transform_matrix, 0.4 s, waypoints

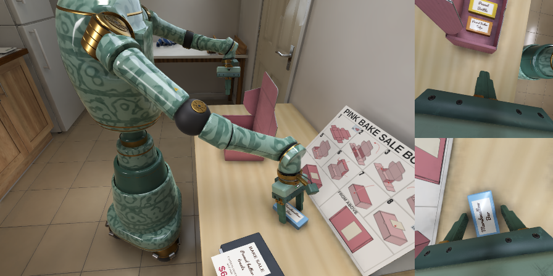R 570 -489 17, 15 -27 -95, -87 -50 0, 74. L 463 117 161, -3 -37 -93, -100 8 0, 0. Base. Camera 257 -899 603, 9 82 -57, 100 -10 1
right matrix: 0.478 -0.865 0.151 0.570 -0.823 -0.502 -0.267 -0.489 0.307 0.004 -0.952 0.017; gripper: 0.074
left matrix: -0.071 -0.997 -0.027 0.463 -0.926 0.076 -0.371 0.117 0.372 -0.001 -0.928 0.161; gripper: 0.000
base: 0.000 0.000 0.000

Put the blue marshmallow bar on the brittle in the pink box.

right matrix: 0.478 -0.865 0.151 0.569 -0.823 -0.501 -0.268 -0.490 0.307 0.004 -0.952 0.016; gripper: 0.040
